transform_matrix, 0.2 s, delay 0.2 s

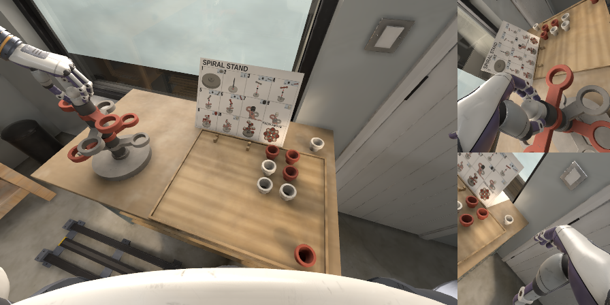R 304 -450 349, 0 0 -100, 100 0 0, 96, tips 15 -12 123, 21 106 124, 4 106 125, -13 107 122, -28 104 102. L 557 437 295, 2 -2 -100, -21 98 -2, 29, tips 15 -25 124, 24 -68 125, 7 -69 126, -10 -42 56, -22 -41 51. Base. Head 0 52. Camera 125 0 593, 62 0 -79, 0 -100 0
right matrix: 0.000 1.000 0.000 0.304 1.000 0.000 0.000 -0.450 0.000 0.000 -1.000 0.349; gripper: 0.096; thumb: 0.015 -0.012 0.123; index: 0.021 0.106 0.124; middle: 0.004 0.106 0.125; ring: -0.013 0.107 0.122; little: -0.028 0.104 0.102
left matrix: -0.977 -0.213 0.020 0.557 -0.214 0.977 -0.021 0.437 -0.015 -0.025 -1.000 0.295; gripper: 0.029; thumb: 0.015 -0.025 0.124; index: 0.024 -0.068 0.125; middle: 0.007 -0.069 0.126; ring: -0.010 -0.042 0.056; little: -0.022 -0.041 0.051
base: 0.000 0.000 0.000
head: 0.000 0.908

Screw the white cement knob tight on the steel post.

left matrix: -0.865 -0.501 0.018 0.558 -0.502 0.865 -0.023 0.438 -0.005 -0.029 -1.000 0.296; gripper: 0.035; thumb: 0.015 -0.021 0.125; index: 0.024 -0.072 0.125; middle: 0.007 -0.074 0.126; ring: -0.010 -0.041 0.056; little: -0.022 -0.041 0.050
